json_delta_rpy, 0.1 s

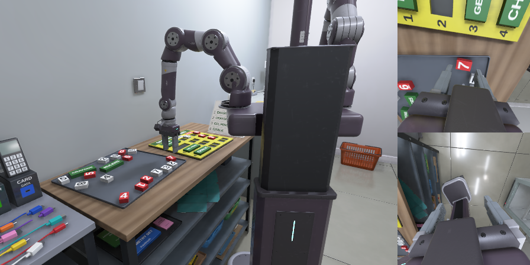R 292 -230 240, 0 0 -100, -21 -98 0, 94. L 148 486 66, 0 0 -100, -54 -84 0, 53. Base. Camera -842 252 457, 95 9 -30, 9 -100 -2

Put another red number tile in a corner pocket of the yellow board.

{"left": {"position": {"x": -0.8, "y": 0.5, "z": -9.9}}}
